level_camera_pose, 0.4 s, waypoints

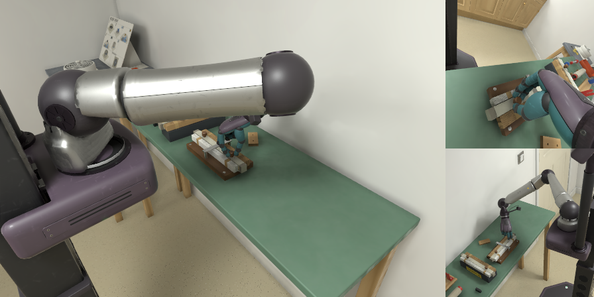R 2 528 766, -1 100 -1, -97 0 25, 9, tips 13 33 124, 24 56 125, 6 59 125, -10 43 56, -22 42 51. Base. Camera 594, -3 56 83, 100 5 0
R501632442499600499403500525009t500500500i500500500m500500500r500500500l500500500 B500500500

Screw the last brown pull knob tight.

R501632442500600500403500525014t500496500i500503500m500503500r500499500l501500500
